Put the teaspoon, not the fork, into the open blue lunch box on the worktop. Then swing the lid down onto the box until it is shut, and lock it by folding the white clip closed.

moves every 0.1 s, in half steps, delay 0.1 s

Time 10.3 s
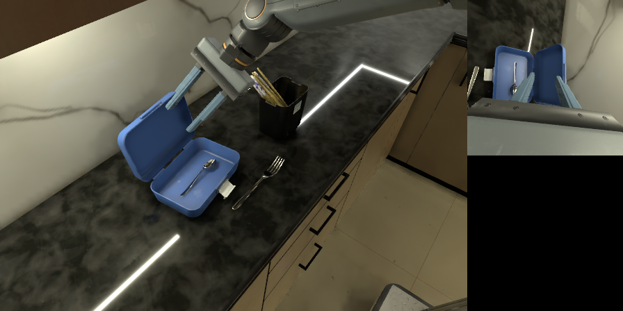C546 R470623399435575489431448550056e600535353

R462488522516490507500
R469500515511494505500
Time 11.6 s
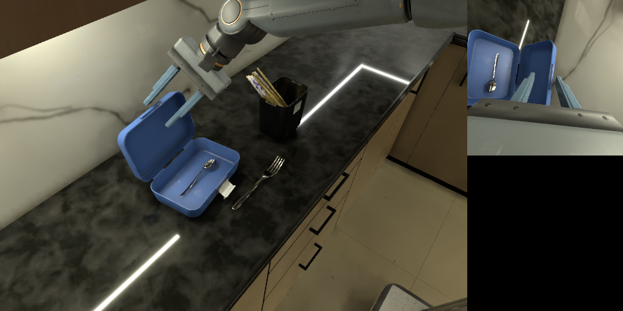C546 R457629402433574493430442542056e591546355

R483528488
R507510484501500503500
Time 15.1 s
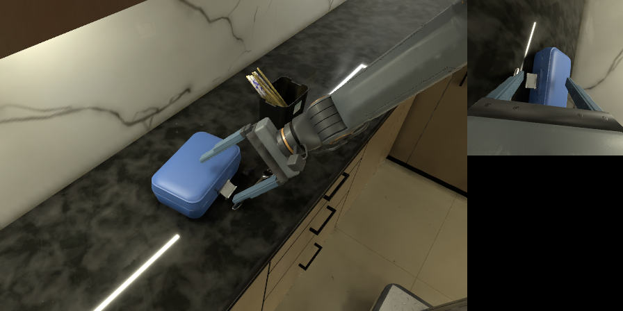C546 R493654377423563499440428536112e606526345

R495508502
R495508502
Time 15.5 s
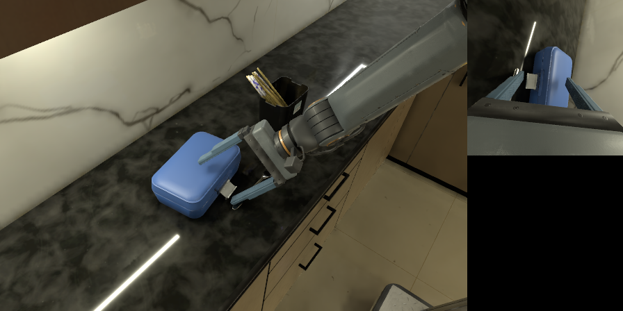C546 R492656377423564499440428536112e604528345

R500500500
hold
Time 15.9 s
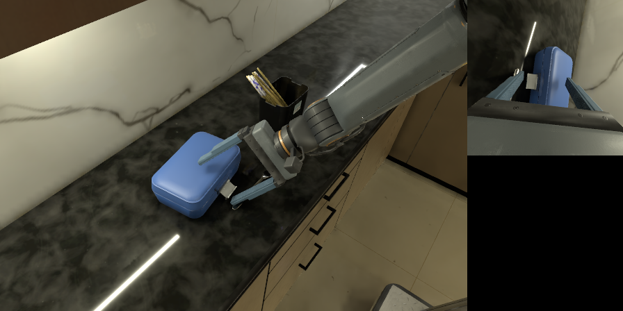C546 R492656377423564499440428536112e605528345

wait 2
R494498504
R490498507
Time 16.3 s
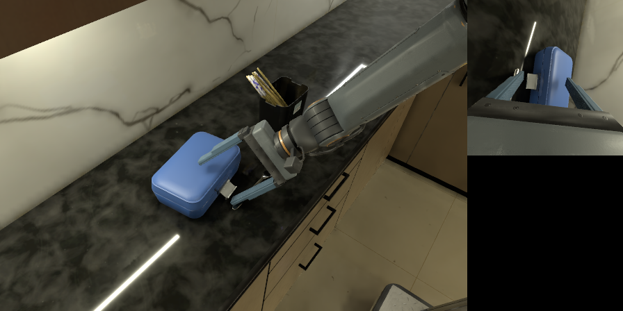C546 R492656377423564499440428536112e604528345

R490498507
R494498504
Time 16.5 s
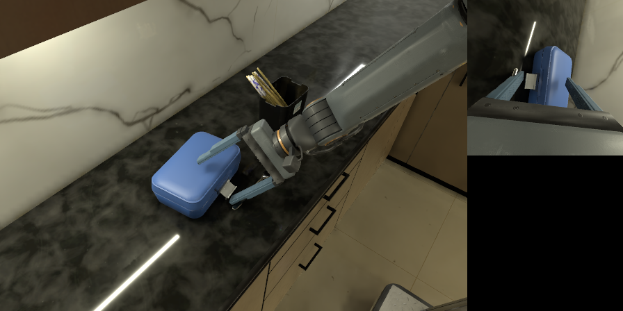C546 R491655378423564499440428536112e604528346

R497494501
R503488499
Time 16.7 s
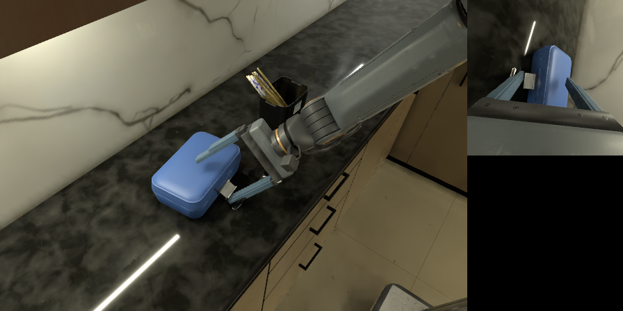C546 R491655378423564499440428536113e604528346

R508480497
R509478495
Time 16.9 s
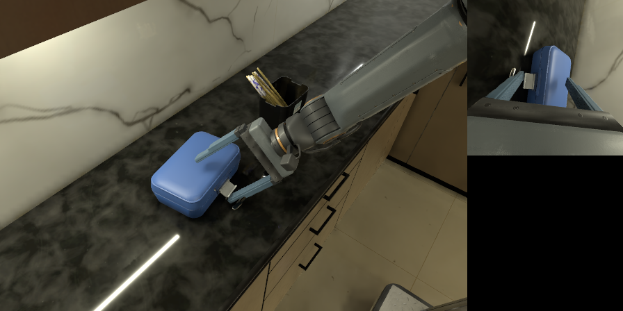C546 R491654378423564499440428536113e605527345

R506478496
R501478498
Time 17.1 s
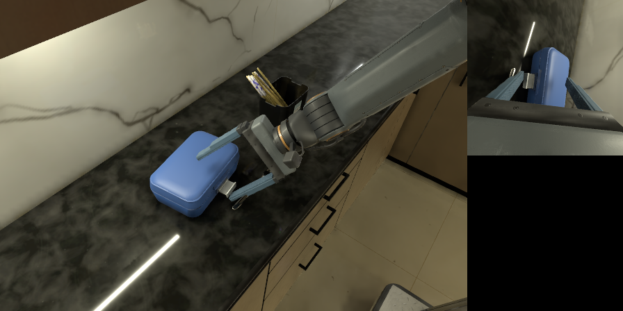C546 R492651377423564499440428536113e607525344

R497478503
R494480504
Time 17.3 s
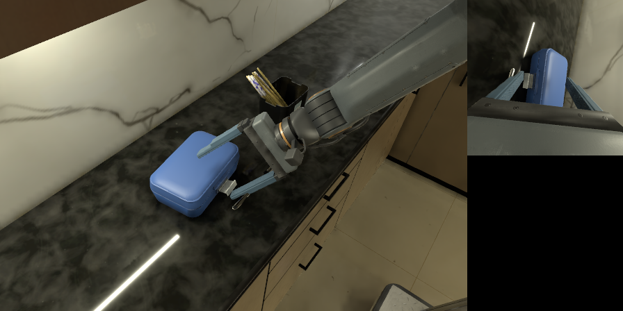C546 R492649377423564499440428536112e608524344

R490484507
R486484507
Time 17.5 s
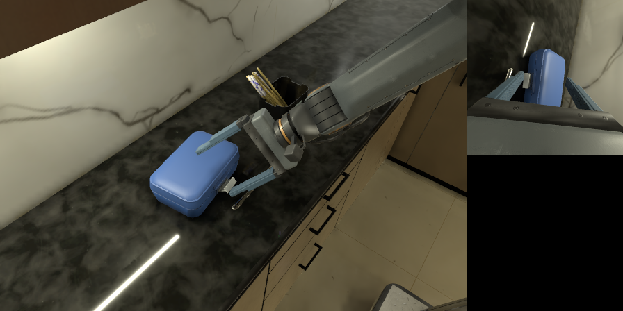C546 R491647378423564499440428536113e608524343

R483488510
R483492510
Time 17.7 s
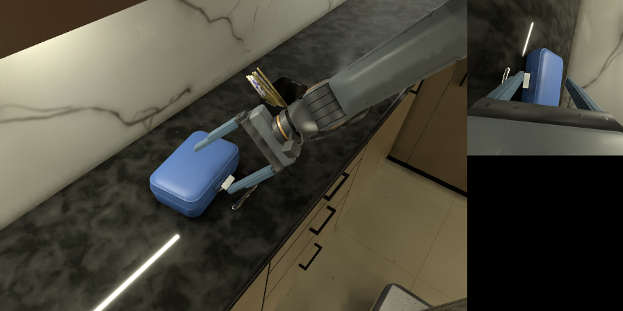C546 R490646378423564499440428536112e608524343

R490498507
R497498503
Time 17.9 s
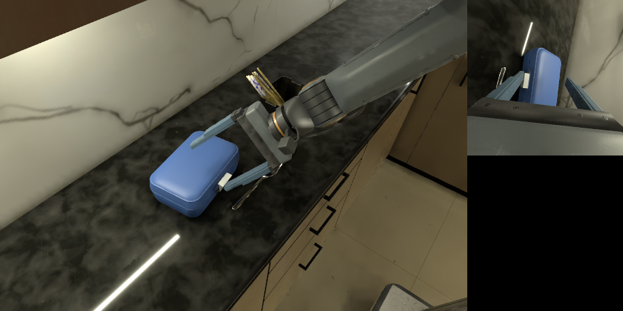C546 R488645380423564499440428536112e608525344

hold
hold
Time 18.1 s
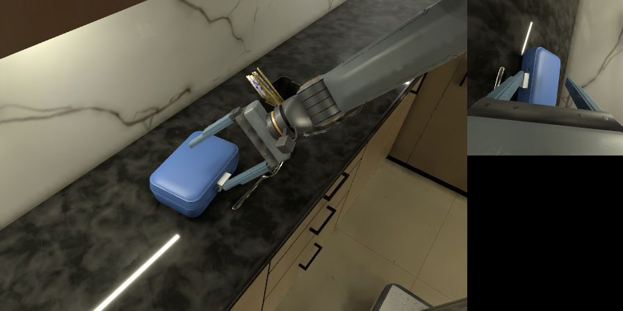C546 R488645380423564499440428536113e608525344

hold
R512492492500500500503
R529482484500500500515
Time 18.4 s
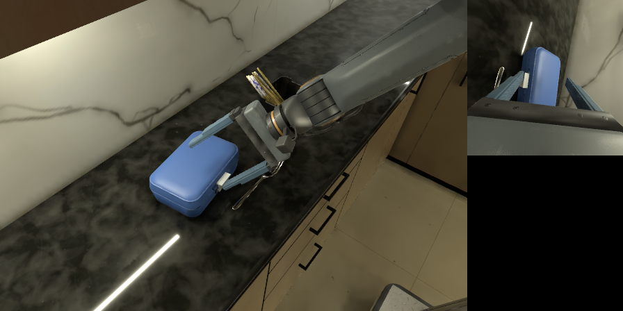C546 R489645379423564499440428536112e608524343

R544462474
R551446470
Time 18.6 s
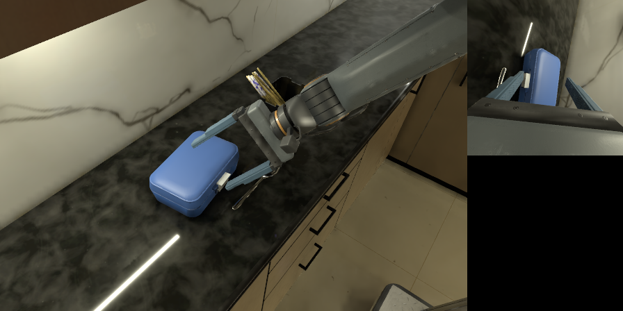C546 R492642377423563499440428536114e612521341

R555430465
R554428467
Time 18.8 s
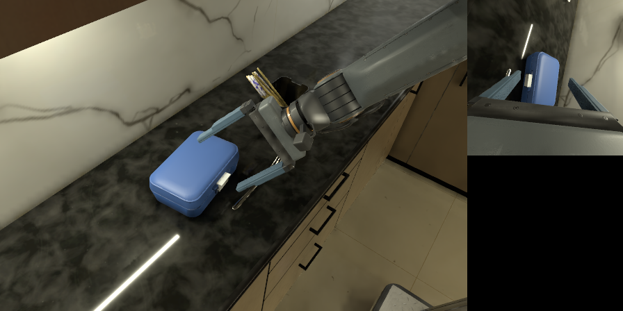C546 R497636374423563499441428536128e620515337

R548434471
R538448478
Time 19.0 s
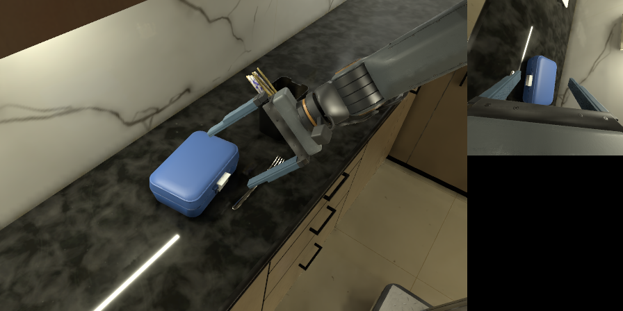C546 R503628371423563499441428536128e627511332

R527464484
R518478488
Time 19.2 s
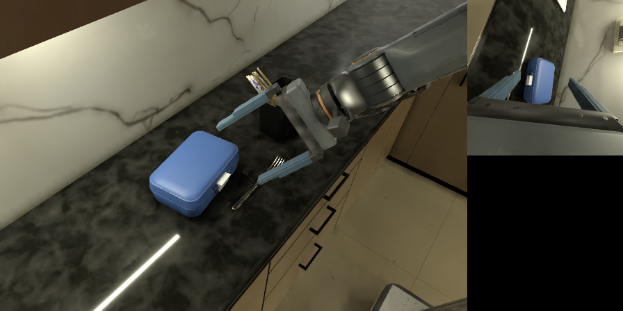C546 R507623368423563499440428536128e632508330

R509490495
hold
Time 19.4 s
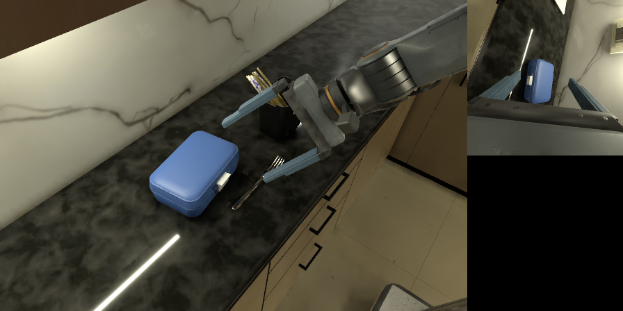C546 R508621368423563499440428536128e634508329

R500500500
hold
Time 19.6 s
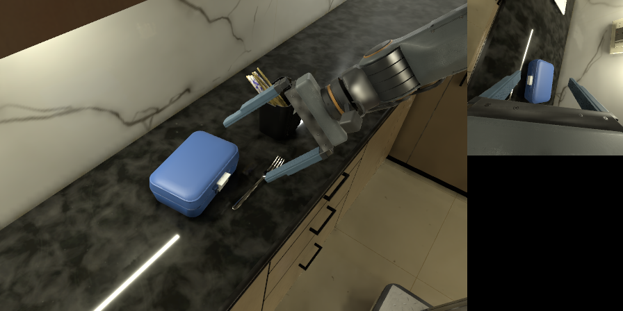C546 R508621368423564499440428536128e634508329

hold
hold
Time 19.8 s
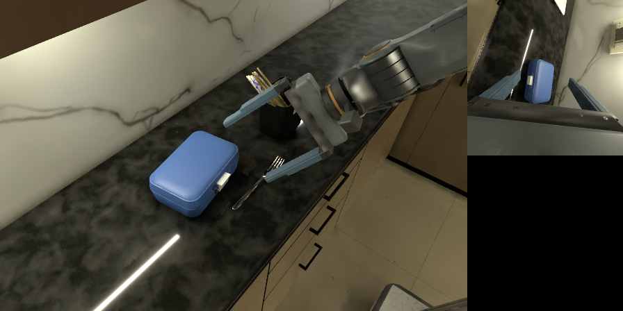C546 R508621368423564499440428536128e634508329

hold
hold
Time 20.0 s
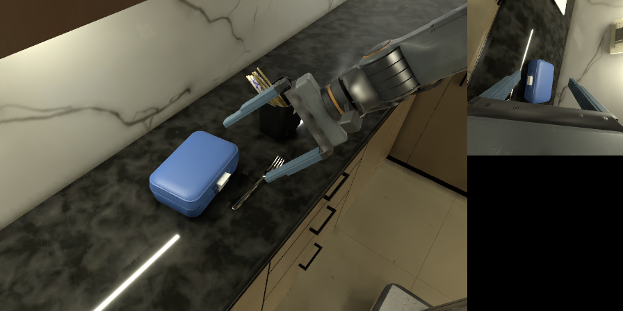C546 R508621368423564499440428536128e634508329

hold
hold
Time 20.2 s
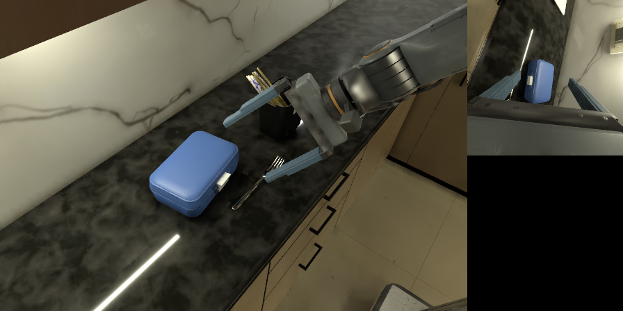C546 R508621368423564499440428536128e634508329

done
